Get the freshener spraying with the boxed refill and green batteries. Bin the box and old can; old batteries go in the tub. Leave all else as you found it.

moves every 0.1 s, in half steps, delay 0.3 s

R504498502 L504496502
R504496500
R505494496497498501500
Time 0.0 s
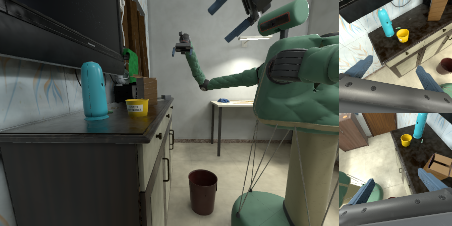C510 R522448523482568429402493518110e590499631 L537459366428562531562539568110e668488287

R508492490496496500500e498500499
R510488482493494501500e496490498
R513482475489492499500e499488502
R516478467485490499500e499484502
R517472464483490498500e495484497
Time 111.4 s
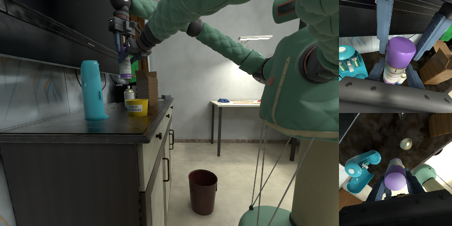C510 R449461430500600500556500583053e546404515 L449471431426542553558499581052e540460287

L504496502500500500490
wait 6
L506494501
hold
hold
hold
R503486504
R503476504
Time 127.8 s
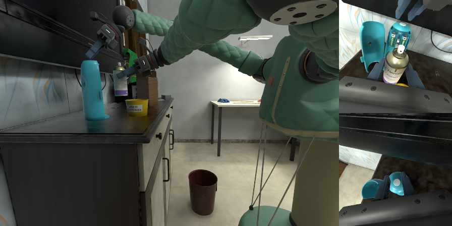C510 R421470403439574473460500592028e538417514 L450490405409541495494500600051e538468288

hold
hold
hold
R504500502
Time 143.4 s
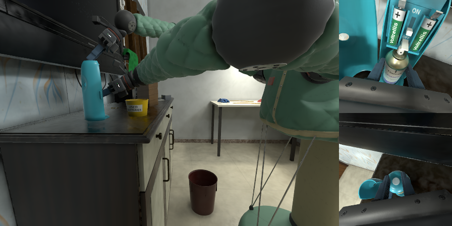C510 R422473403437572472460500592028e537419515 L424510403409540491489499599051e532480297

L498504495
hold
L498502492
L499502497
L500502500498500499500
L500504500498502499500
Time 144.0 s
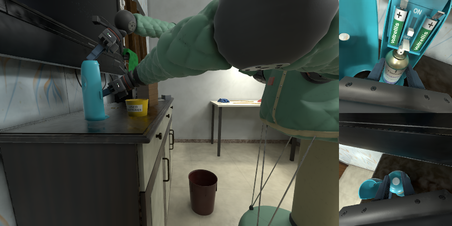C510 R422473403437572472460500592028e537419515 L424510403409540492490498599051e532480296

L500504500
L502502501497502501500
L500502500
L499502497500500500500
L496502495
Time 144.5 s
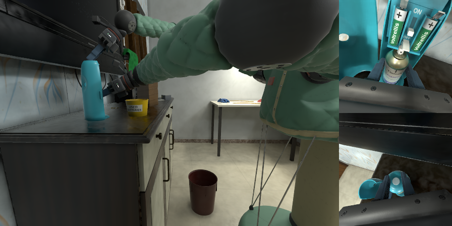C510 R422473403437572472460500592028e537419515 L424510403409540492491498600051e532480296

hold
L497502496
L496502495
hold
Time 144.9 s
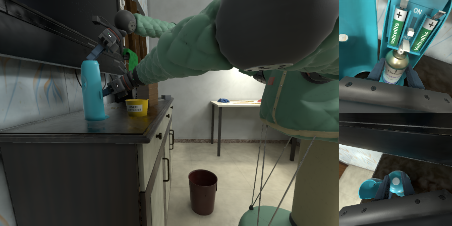C510 R422473403437572472460500592028e537419515 L424510403409540493492498600051e533480295

L497502496
L496502498
L496504498
hold
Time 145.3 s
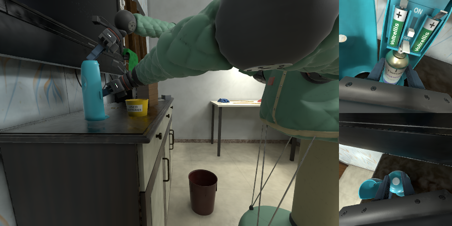C510 R422473403437572472460500592028e537419515 L423510403409540493492498600051e532480295

L497504501
L498502504
L500502504
L502504505
hold
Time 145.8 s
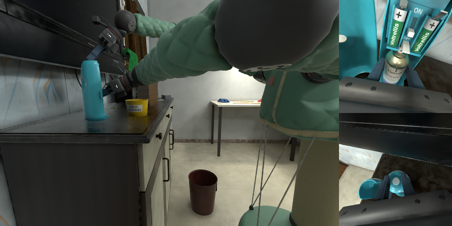C510 R422473403437572472460500592028e537419515 L423510403409540493492499600051e532480296

L501502503501498498500
hold
L502502501501496498500
hold
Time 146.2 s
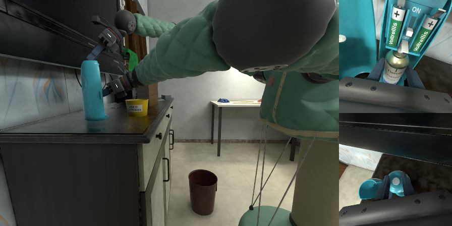C510 R422473403437572472460500592028e537419515 L423510403408539492491500600051e532480296

L502504501501498498500
L505504503
L506502506
L508502507
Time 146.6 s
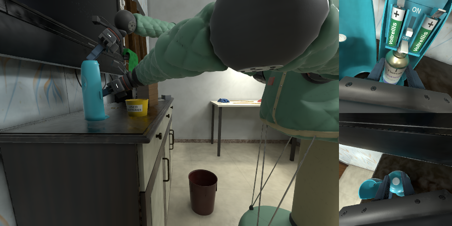C510 R422473403437572472460500592028e537419515 L423510403409540490489499599051e531480297

L508504507
L509502505
L507502504
L503504504
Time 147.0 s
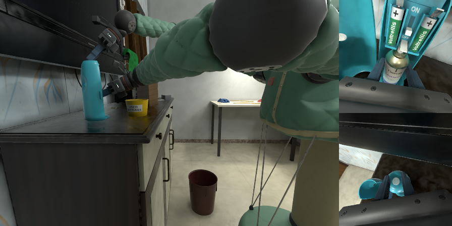C510 R422473403437572472460500592028e537419515 L423510404409540490489500599051e531480298

L501504503
hold
L501502503502498501500
L503502504
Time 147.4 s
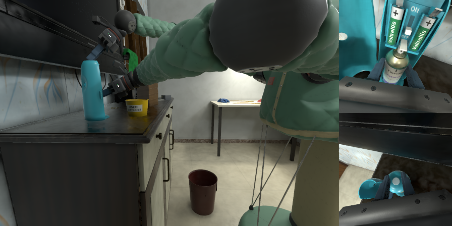C510 R422473403437573472460500592028e537419515 L424510404409540490489500599051e531480297

L505502503
L508502502501500498500
L508502502
L509504500
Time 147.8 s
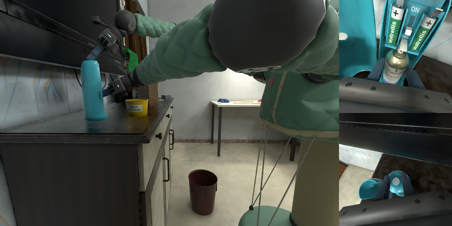C510 R422473403437572472460500592028e537419515 L424510404409540489488499599051e531480298

L509504500
L510504499
L506504497
L506504494
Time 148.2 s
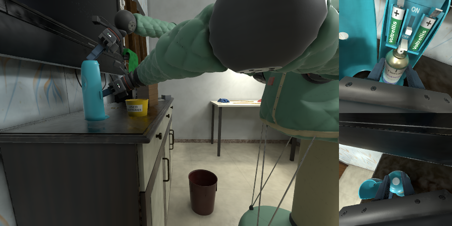C510 R422473403437573472460500592028e537419515 L424510404409539489488499599051e531480297

L504504493
L500504491
hold
hold
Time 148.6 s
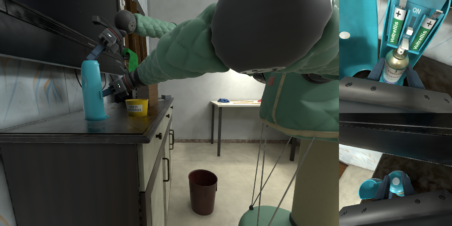C510 R422473403437572472460500592028e537419515 L425510403408539490488498599051e532481296

L498504495497502496500
L497502496497506494500
L496502498497508494500
L496502500497506496500
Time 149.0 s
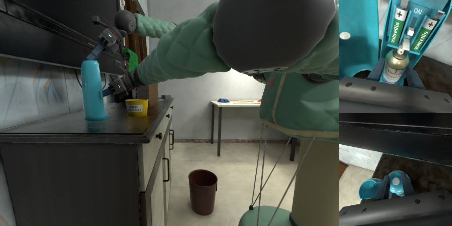C510 R422473403437572472460500592028e537419515 L425510403409539490489498599051e532481296

L496502503497508496500
L496500503497508496500
hold
L499500502
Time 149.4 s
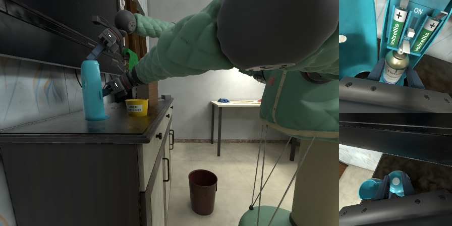C510 R422473403437572472460500592028e537419515 L424510403410543495494498600051e533480295

L501500503
hold
L502496501
hold
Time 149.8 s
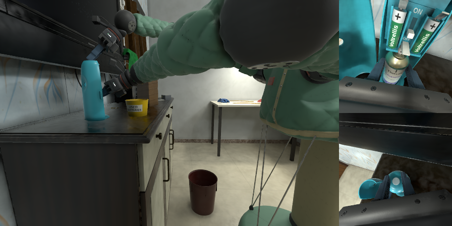C510 R422473403437573472460500592028e537419515 L423510403410544498498499600051e533479294

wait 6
L502496501500500500510
L502498501500500500507
hold
L503498499
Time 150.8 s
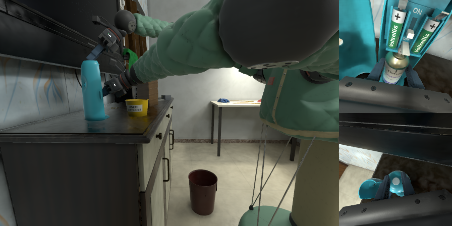C510 R422473403437573472460500592028e537419515 L423510403410544498498499600051e533479294

hold
L512500500
L529502502498500499500
L545498502
L554490505500498500462
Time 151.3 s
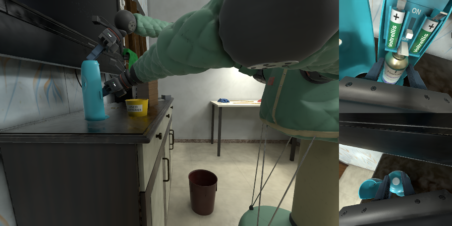C510 R422473403437572472460500591028e537419515 L423510404410544499498499600058e533479294

L552482506513494505500
L545474506531486510500
L528472504549478515500
L510470503562474520500
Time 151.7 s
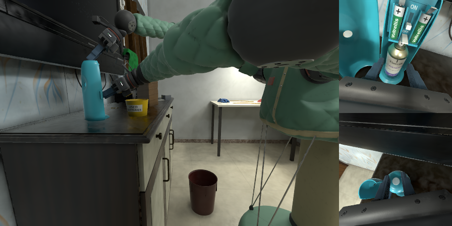C510 R422473403437573472460500591028e537419515 L432509404410544498498499600055e535479291

L501472503567474523500e501556503
L500470504571476525500
L500470504573478524500
L499470502572482523500
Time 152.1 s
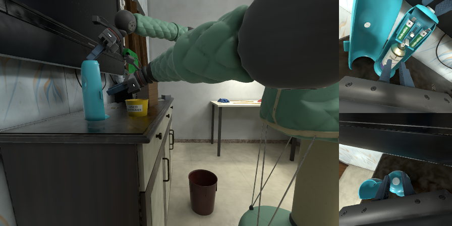C510 R422473403437572472460500591028e537419515 L438504404407537499487471595020e537487289

L499470502572486526500
L499470502572488526500e505570516
L499472502567492523500e504560518
L498474504557494520500e502552517
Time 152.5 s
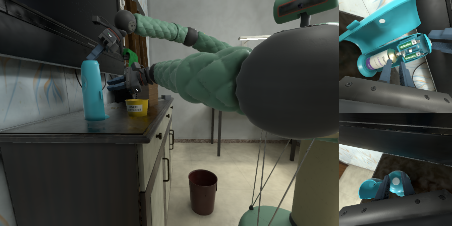C510 R422473403437573472460500591028e537419515 L438498405402521497482424562020e538500290

L490476501538496514500
L478474502519498508500
L481478501
hold
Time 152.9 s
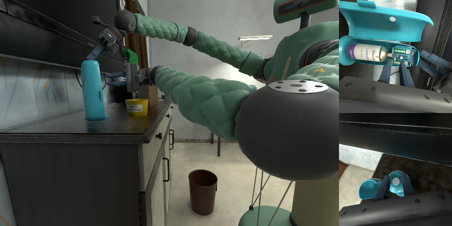C510 R422473403437572472460500591028e537419515 L437492405400504496496400509020e539513293

L500496500500500500500
hold
hold
hold
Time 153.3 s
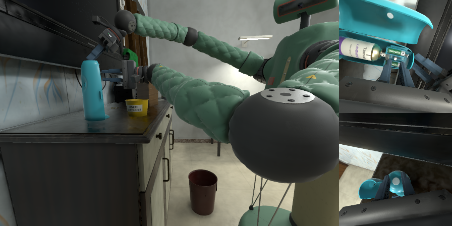C510 R422473403437573472460500591028e537419515 L434488404400501495499400500020e538514295

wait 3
L490494501
L477492501
L475494500499498502500
L481496501
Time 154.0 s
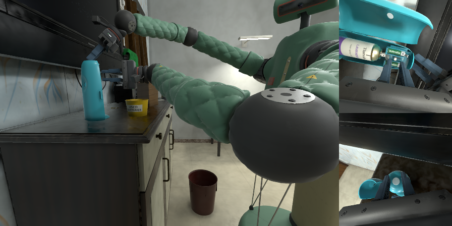C510 R422473403437573472460500591028e537419515 L433488404400501495499400500020e538514295

L483496502
L487494502
L494492503
L499488502
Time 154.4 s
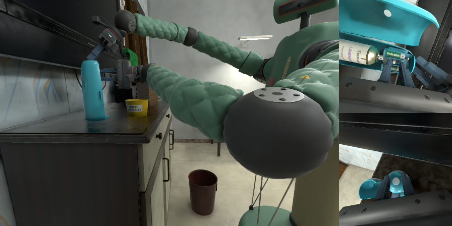C510 R422473403437573472460500591028e537419515 L428487404400500494500400500020e537514297

L502484501
L502480501
L502482501
L502486501
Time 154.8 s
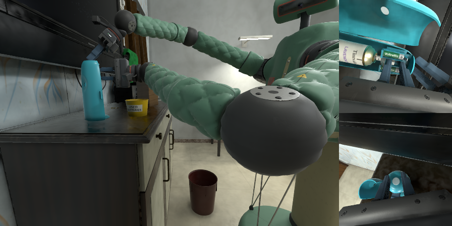C510 R422473403437573472460500591028e537419515 L426486404400500494500400500021e536514298

L502490501
hold
hold
L516498504e502500496
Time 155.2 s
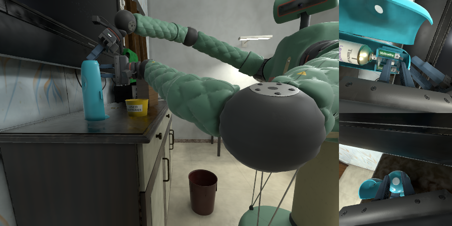C510 R422473403437573472460500591028e537419515 L426484404400501495499400500022e536512298

L532506504501500503500
L552512506
L563518505498502499480
L572520498482502495500
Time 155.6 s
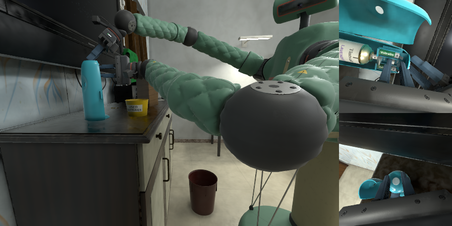C510 R422473403437573472460500591028e538419515 L428483404400500495500400500020e536512297

L576524489463504489500e524478461
L554526480441508483500e525450450
L532524470423512478500e525428445
L521524466417514477500
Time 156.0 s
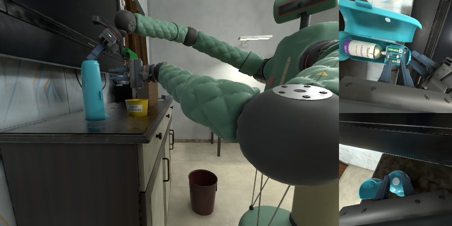C510 R422473403437573472460500591028e537419515 L443488404400502496497400509008e540513292

L521524466416518479500
L521524466416522479500
L522524464418524480500
L521524466419528481500e534442464
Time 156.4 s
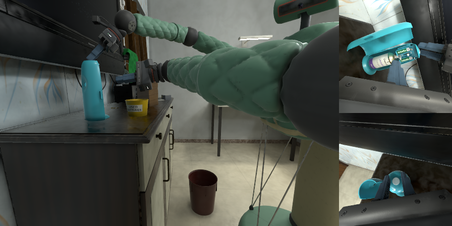C510 R422473403437572472460500591028e537419515 L450494397401516500487423562000e546500281

Re485520482 L518524459423530483500e536444463
L504524438441524486500
R501528503 L484528421462516491500
L459520425482508495500
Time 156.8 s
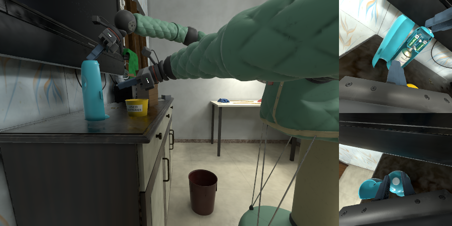C510 R422473403437573472460500591028e537419515 L454499389405531504496476597000e553486271

L440514447
L429508475
L432504499
Re486524483 L459500525e460500531
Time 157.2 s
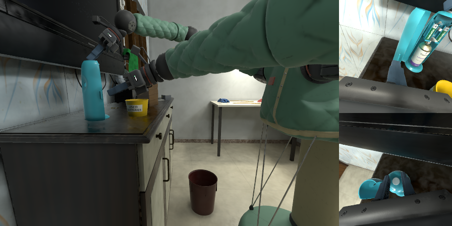C510 R422473403437572472460500591028e537419515 L449505373408538506506499600000e564481263

L492498544e462496532
R501528503503500495500 L519496556
L533496568
L529496584
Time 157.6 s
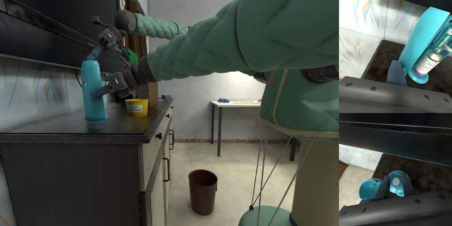C510 R422473403437573472460500592028e538418515 L437507374408538505505499600000e559481266

L518496592
L501494590499500502500
L486494579
L482496566
